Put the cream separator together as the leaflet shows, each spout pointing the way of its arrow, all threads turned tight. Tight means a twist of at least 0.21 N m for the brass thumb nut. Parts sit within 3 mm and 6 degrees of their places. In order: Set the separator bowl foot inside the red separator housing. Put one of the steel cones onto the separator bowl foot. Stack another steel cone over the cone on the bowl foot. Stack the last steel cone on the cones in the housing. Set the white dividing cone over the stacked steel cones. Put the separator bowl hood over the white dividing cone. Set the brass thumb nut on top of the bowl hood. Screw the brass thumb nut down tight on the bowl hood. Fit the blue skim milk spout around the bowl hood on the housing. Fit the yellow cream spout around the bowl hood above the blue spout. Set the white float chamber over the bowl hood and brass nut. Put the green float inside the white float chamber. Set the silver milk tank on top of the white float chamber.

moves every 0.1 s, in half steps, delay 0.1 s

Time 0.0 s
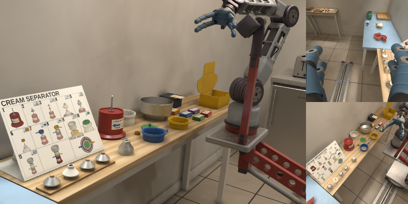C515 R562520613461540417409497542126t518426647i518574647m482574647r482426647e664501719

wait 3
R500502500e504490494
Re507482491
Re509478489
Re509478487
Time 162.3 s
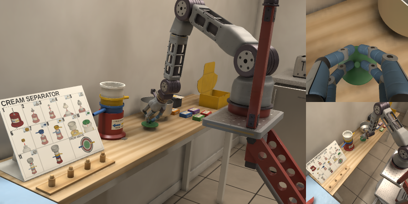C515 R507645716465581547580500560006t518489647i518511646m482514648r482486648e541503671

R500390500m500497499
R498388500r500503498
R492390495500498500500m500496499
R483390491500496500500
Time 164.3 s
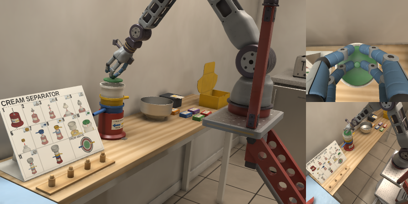C515 R457585680450581530552500585008t518488647i518512647m482513647r482487647e543463628

Rm500493497
R500500498
hold
hold
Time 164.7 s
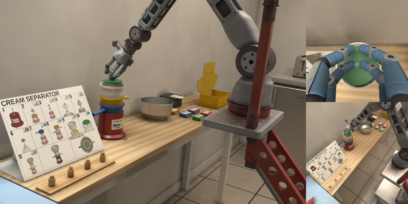C515 R457586679450581530552500585008t518488647i518512647m482513647r482487647e542463628

hold
R502520502m500493498r500508498
R502540502
R502552502m500492497r500508497
R500550500
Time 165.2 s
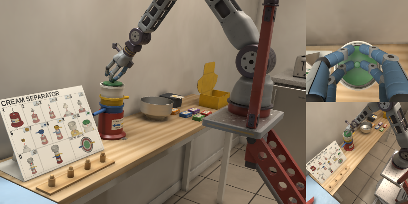C515 R457590680450581530552500585008t518488647i518512647m482513647r482487647e540465629

R498540502
R498526502m500491497
R500512502
hold
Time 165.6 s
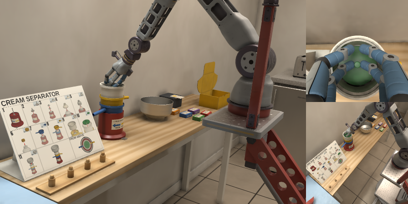C515 R457598680450581530552500585008t518488647i518512647m482513647r482488647e536470632

Rm500491497r500508497
hold
Rt500498500i500501500m500492497r500507497
Rt500495500i500505500m500496497r500503497
Rt500492500i500508500m500501498r500498498
Rm500502498r500497498
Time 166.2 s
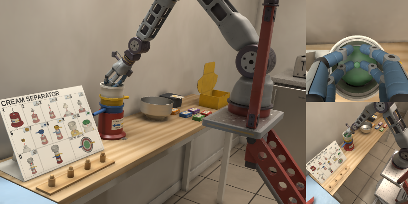C515 R457598680450581530552500585013t518485647i518514647m482513646r482487646e536470632

Rm500503499r500497499
Rm500504500r500497500
Rm500505502r500496502
Rm500504502
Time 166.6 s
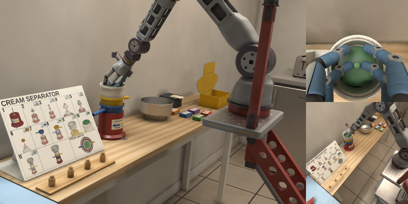C515 R457599680450581530552500585024t518480647i518520647m482516645r482483645e536471632

hold
hold
R511480493t500498500i500502500m500503500r500497500
R525456490
R546434498502504502500
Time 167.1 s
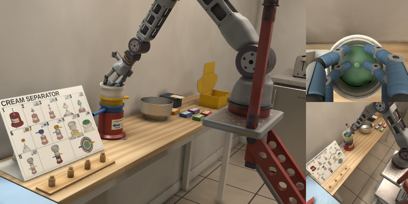C515 R458597679450581530552500585025t518480647i518520647m482520646r482480646e537469632

R559434517502508502500
R562458549502514504500
R556494579502518504500
R548522594504518504500
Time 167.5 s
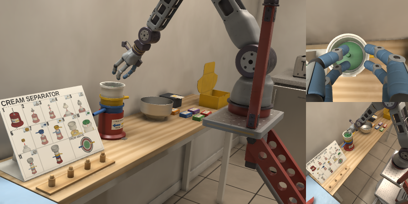C515 R469585683450580534557500582028t518478647i518522647m482522646r482478646e548460629

R544534596504518504500
R544540596504518504500
R546542594506518504500
R550540593506518502500
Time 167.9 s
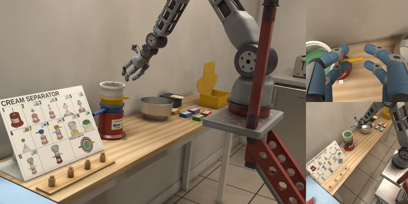C515 R478591703453577542567501574028t518478647i518522647m482522646r482478646e549465640

R553540591504518502500
R557540587504518504500
R559540587506518504500
R561540583506518502500
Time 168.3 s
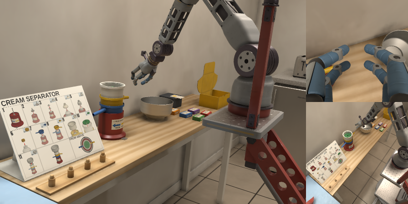C515 R490600723457575550576501565028t518478647i518522647m482522646r482478646e550473652

R563538582506518502500
R568538580506516502500
R570538578506516502500
R572538576506516502500
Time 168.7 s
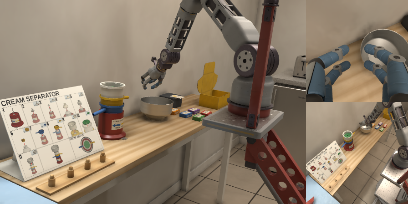C515 R503608741462572558584500555028t518478647i518522647m482522646r482478646e554481664

R574538573504518502500
R578536571504518502500
R581538567506516502500
R581536565506516502500
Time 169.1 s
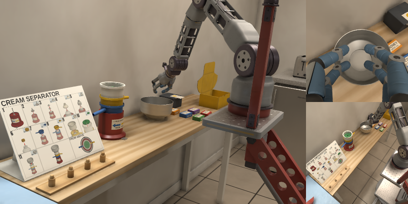C515 R519616757468569565590500544028t518478647i518522647m482522646r482478646e560490674

R579534561506516502500
R568528550504512500500
R551522534504510500500
R527512516
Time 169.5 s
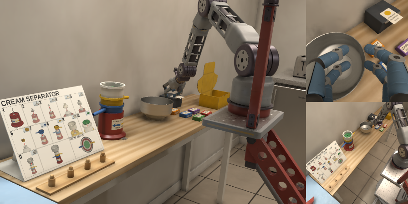C515 R536623769474567570594500535028t518478647i518522647m482522646r482478646e568498683

hold
hold
hold
R498518500
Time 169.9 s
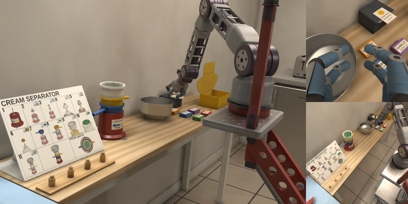C515 R539625772476566571595500532028t518478647i518522647m482522646r482478646e570500684

R498536500
R496552500
R496554500
R498550500
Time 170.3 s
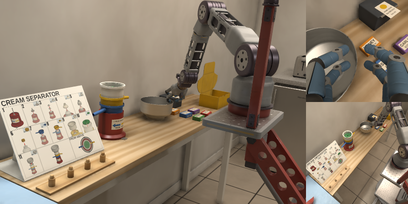C515 R539633772476566571595500532028t518478647i518522647m482522646r482478646e569505686

R500538498
R500520500
hold
hold
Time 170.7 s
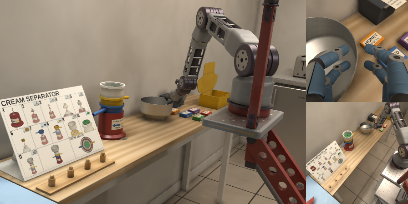C515 R539639772476566571595500532028t518478647i518522647m482522646r482478646e567512688

Rt500502500i500498500m500499500r500501500
Rt500506500i500494500m500495500r500504500
hold
Rt500506500i500494500r500504500
Rt500506500i500494500m500495500r500505500
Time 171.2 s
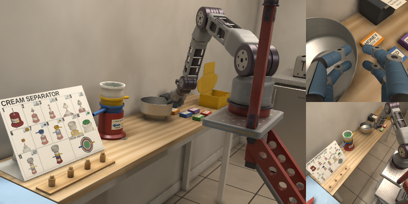C515 R539639772476566571595500532018t518483647i518517647m482518646r482481646e567512688

Rt500506500i500494500
Rt500506500i500494500m500495500r500505500
Rt500506500i500494500m500495500r500505500
Rt500501499i500494499m500495500r500505500
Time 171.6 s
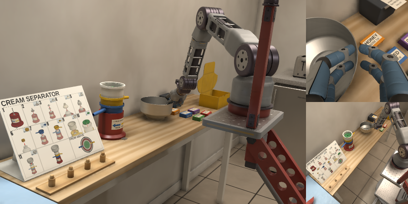C515 R539639771476566571595500532005t518490647i518511647m482513646r482486646e567512688

Rt500499499i500494499m500495500r500505500
Ri500499499m500495500r500505500
Rm500495500r500505500
Rt500504498i500493497m500494497r500506497
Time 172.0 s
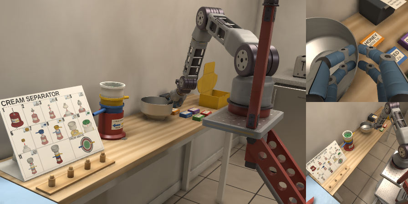C515 R539639772476566571595500532002t518490646i518508647m482508647r482490647e568512688

Rt500514494i500478489m500481490r500520489
Rt500522488i500466479m500470479r500532479
R500496498t500523486i500464475m500467476r500535476
R503478492m500468477
R505452486m500468478
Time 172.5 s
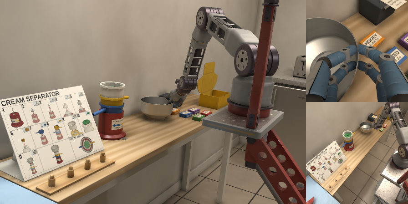C515 R539639771476566571595500532000t518493645i518506646m482505645r482492646e568512688

R506422480500502502500r500533478
R504402472500502504500i500467477
R499392466i500469478
R491394461500500504500
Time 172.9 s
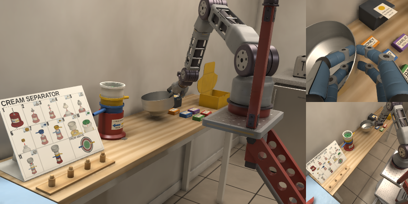C515 R540625767476565572595501531000t518491645i518503645m482505645r482493645e569498683

R478398456499498506500
R466404453499496506500
R452412448500492504500
R444420445500490504500
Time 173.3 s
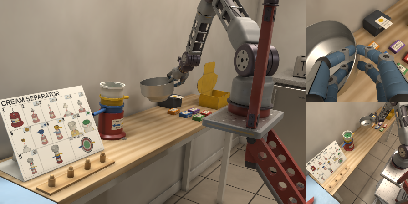C515 R535603758473564571594503533000t518491645i518503645m482505645r482493645e570479671

R437430440499488506500
R429440438499488506500t501525485
R425448435500486504500
R423454433498486504500
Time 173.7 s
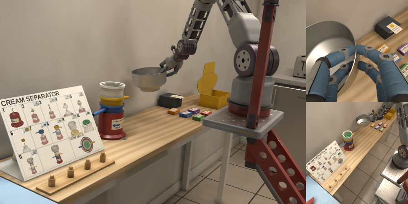C515 R522588746466564569591505540000t518491645i518503645m482505645r482493645e567468657

R426458429498484504500
R426458426499484506500
R430456424499484506500
R432456422498484504500
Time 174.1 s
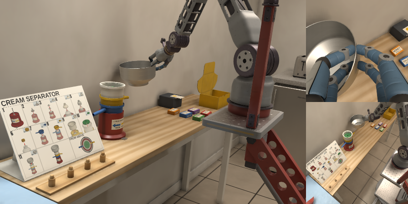C515 R506579731457563565586507550000t518491645i518503645m482505645r482493645e564461646

R434458420498484504500
R437458418498484506500t500526485i500469479m500469479
R441456417498484506500
R443456415500484504500
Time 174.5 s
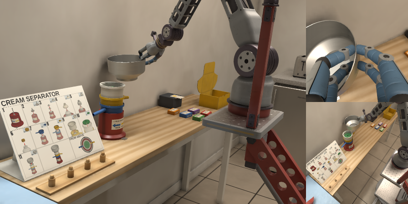C515 R492570714449563559580510559000t518491645i518503645m482505645r482493645e563455634

R445470411498484504500
R453488416498484506500
R469516443498490506500
R486538473
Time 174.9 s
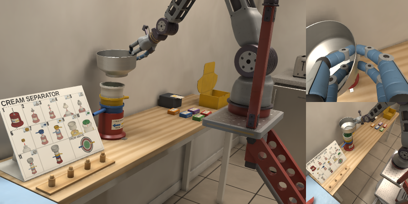C515 R480563695441562552572512568000t518491646i518504645m482505645r482493645e563451625

R495532494
Rt501526484r500532479
R500500500498498502500
hold
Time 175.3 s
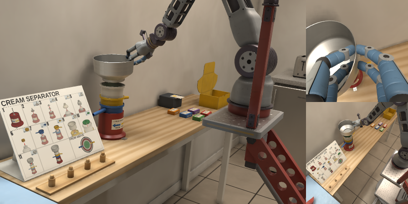C515 R478569692440561551571513569000t518491646i518503645m482506645r482493645e559453626

R500498500498500502500
R500498498
R500500498
R502506496496504506500
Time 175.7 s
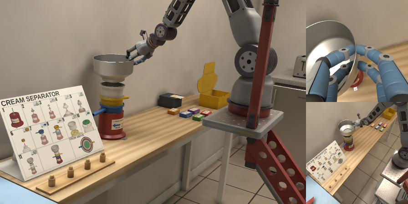C515 R478569692439562550571514569000t518491646i518504645m482506645r482493646e559453626

R504514494491510509500
R505526492489510507500
R504534494492506505500
R502532498
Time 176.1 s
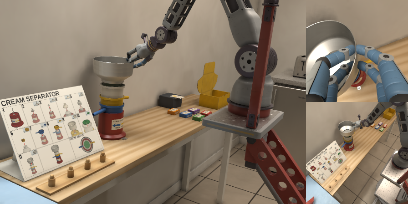C515 R479573691440562550574520564000t518491646i518504645m482506645r482493646e558454627

R502524502
R500510502
hold
R500500498
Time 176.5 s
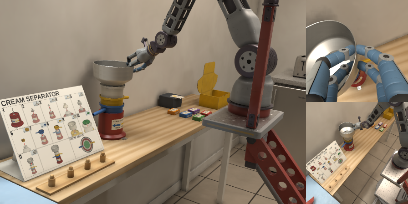C515 R479577691439562550574521564000t518491645i518504645m482506645r482493646e555456630

Rt500527483m500469480
Rt500521488i500476486m500476486r500525486
R500500500t500507497i500491496m500491496r500509496
Rt500499500i500500501m500500501r500499500
Ri500501500m500501500
Rt500500499
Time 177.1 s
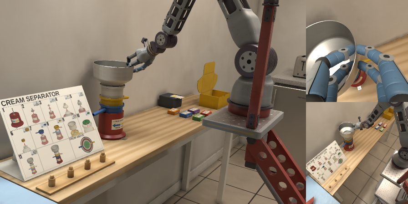C515 R479577691439562550574521564000t518489646i518505646m482507646r482491646e555456630

Rt500500499i500501499m500500499r500500499
Rt500498499i500503499m500502499r500498499
Rt500493500i500510500m500509500r500492500
Rt500491501i500512501m500511501r500490500
Rt500495501m500508501r500493501
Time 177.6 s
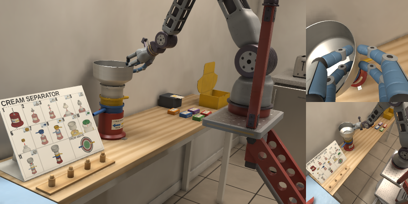C515 R479577691439562550574522564010t518484645i518511645m482512645r482487646e555456630

Rt500499501i500505501
Rt500502500
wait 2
Rt500501500i500499500r500502500
Rt500504500i500495500m500496500r500505500
hold
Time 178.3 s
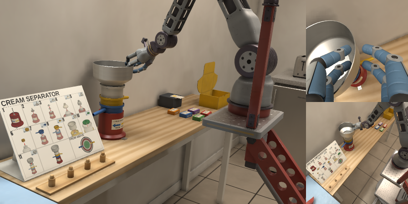C515 R479577691439562550574522564019t518482646i518518647m482518646r482482647e555457630

Rt500504500i500495500r500505500
Rt500504500i500495500m500496500r500505500
Rt500504500i500495500m500496500r500505500
Rt500504500i500495500r500505500
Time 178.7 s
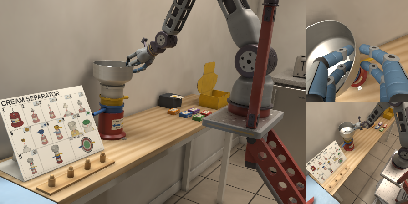C515 R479577691439562550574522564009t518487646i518512647m482514646r482487647e555456630

Rt500499500i500495500m500496500r500505500
Ri500495500m500496501r500505500
Rr500505500
Ri500499499m500495500r500500499
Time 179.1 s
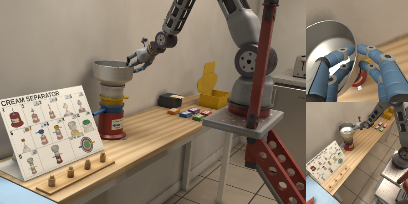C515 R479577691439562550574522564003t518488646i518507647m482510646r482492647e555456630

Rt500505498i500493496m500494496r500508496
Rt500510496i500486493m500487493r500515492
Rt500514494i500481490m500481489r500522489
hold
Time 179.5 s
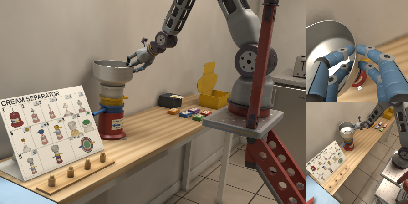C515 R479577691439562550574522564000t518490646i518504646m482507646r482493646e555457630

Rt500511495m500482491
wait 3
R500498496
hold
R500498496
hold
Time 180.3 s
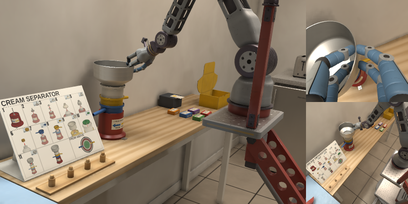C515 R479577690439562550574522564000t518490646i518504646m482507646r482494646e555456629

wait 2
Rt500506498i500490496m500491496r500510496
Rt500499500i500499500m500499500r500501500
Ri500501500m500501500r500499500
hold
Rt500500499i500501499m500501499r500500499
Rt500499499r500499499
Rt500495500i500505500m500505500r500495500
Rt500492501i500512500m500508501r500489500
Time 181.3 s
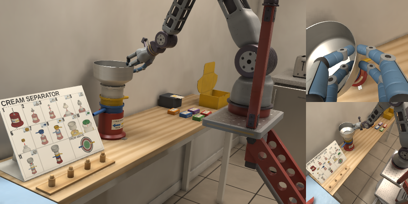C515 R479577690439562550574522564002t518488645i518507646m482510646r482491647e555456629

Ri500511501r500489500
Rt500497501i500507501r500494500
Rt501500500
Ri500501500
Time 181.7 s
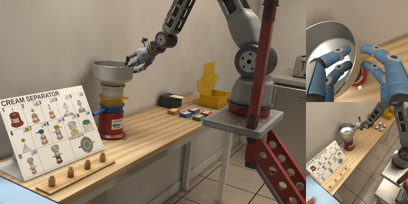C515 R479577690439562550574522564020t518481646i518517646m482517647r482481646e555456629

Rt500501500
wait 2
R500482500
R500460498
R509436489
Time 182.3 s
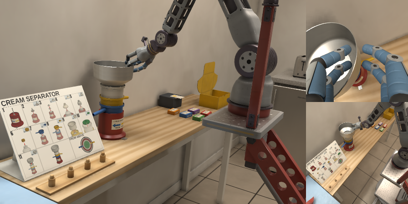C515 R479575690439562550574522564020t518482646i518518646m482518647r482481647e556456629

R518428477t500498500i500502500m500502500r500499500
R536440455t500494500i500505500m500506500r500495500
R547462438t500491500i500509500m500509500r500492500
R556476430t500490500i500511500m500511500r500489500
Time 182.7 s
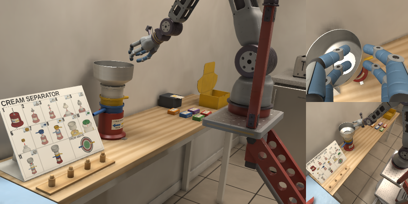C515 R485562683439562550574522564026t518478646i518521646m482521647r482479647e567448619

R556484434t500489500i500512500m500512500r500488500
R547492446t500489500i500512500m500512500r500488500
R533494461t500489500i500512500m500512500r500488500
R518498479t500489500i500512500m500512500r500488500
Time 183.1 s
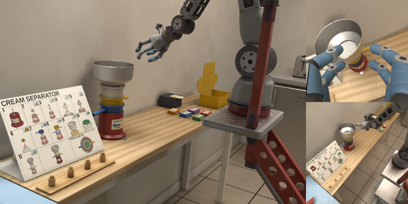C515 R495559670439561550574522564053t518465647i518534647m482534647r482466647e578442609

Rt500489500i500512500m500512500r500488500
Rt500489500i500512500m500512500r500488500
Rt500489500i500512500m500512500r500488500
Rt500488500i500512500m500512500r500488500
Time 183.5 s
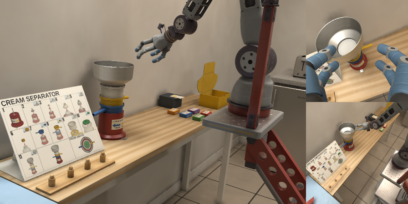C515 R497558669439562550574522564081t518451647i518548647m482548647r482452647e580442607

Rt500488500i500512500m500512500r500488500
Rt500488500i500512500m500512500r500488500
Rt500490500i500511499m500511499r500489499
Rt500491500i500511499m500511499r500489499
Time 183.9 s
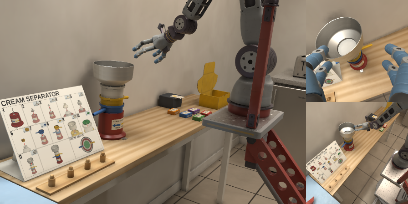C515 R497558669439562550574522564111t518436647i518563647m482563647r482437647e580442607

Rt500494501i500509500m500509500r500491500
Rt500495500m500506500r500494500
Rt500496499
Rt500498499
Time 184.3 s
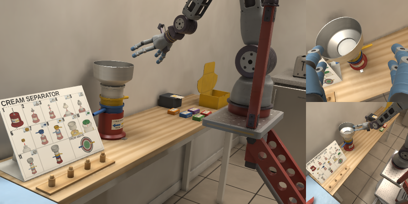C515 R497558669439562550574522564126t518428647i518574647m482574647r482426646e580442607

hold
hold
hold
hold
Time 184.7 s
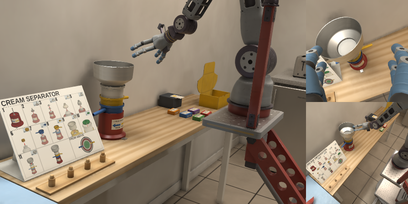C515 R497558669439562550574522564126t518426646i518574647m482574647r482426646e580442607

hold
hold
hold
hold
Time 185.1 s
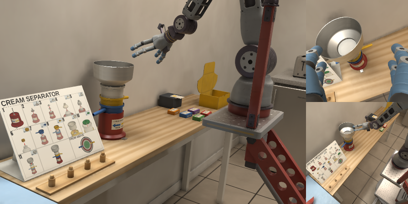C515 R497558669439562550574522564126t518426646i518574647m482574647r482426646e580442607

done
